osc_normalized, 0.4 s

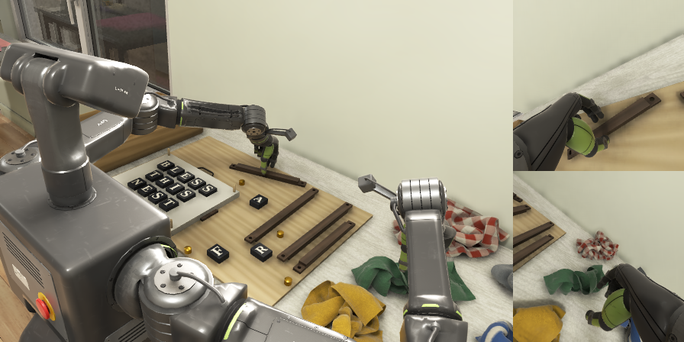R 482 -385 157, 0 0 -100, 100 -2 0, 29, tips 15 16 124, 15 77 126, 6 43 74, -10 40 66, -22 39 59. L 690 149 43, -1 0 -100, -94 -33 1, 32, tips 15 -24 124, 23 -71 125, 6 -70 126, -10 -41 66, -22 -39 60. Base. Camera -211 -552 724, 66 54 -52, 66 -75 5

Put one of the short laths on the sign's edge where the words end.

[0.000, 0.000, 0.000, 0.000, 0.000, 0.000, 0.38, 0.000, 0.000, 0.000, 0.000, 0.000, 0.000, 0.000, 0.000, 0.000, 0.000, 0.000, 0.000, 0.000, 0.000, 0.000, -0.002, -0.002, -0.103, 0.000, 0.000, 0.000, 0.56, -0.001, -0.031, -0.001, 0.000, 0.032, 0.000, -0.003, 0.043, 0.001, 0.000, 0.000, 0.000, 0.000, 0.000, 0.000, 0.000, 0.000, 0.000]
